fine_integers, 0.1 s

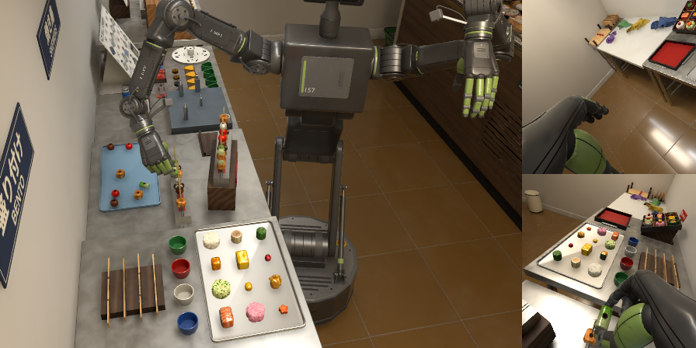R 379 -454 195, -11 40 -91, 96 27 0, 17, tips 15 23 124, 15 66 125, 7 44 68, -10 41 62, -21 40 55. L 483 289 553, 0 0 -100, -100 0 0, 96, tips 15 12 123, 21 -106 124, 4 -106 125, -13 -107 122, -28 -104 102. Base. Camera 1566 -160 1161, -78 -2 -63, -5 100 3
37918,-45420,19528,-16730,-22135,-3660,1716,1469,2285,12397,1520,6611,12537,674,4389,6848,-972,4072,6156,-2131,3960,5541,48293,28919,55290,22201,-22196,-24,9600,1506,1200,12308,2109,-10567,12423,398,-10620,12530,-1253,-10691,12154,-2813,-10438,10221,0,0,0

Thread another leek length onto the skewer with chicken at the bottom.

37862,-44351,18904,-16741,-22156,-3680,265,1494,2763,12309,1525,6089,12414,667,4388,6837,-982,4094,6154,-2052,3902,5614,48279,28915,55286,22203,-22200,-29,9600,1506,1200,12308,2109,-10565,12424,398,-10618,12530,-1254,-10691,12154,-2813,-10437,10222,12,-6,-1
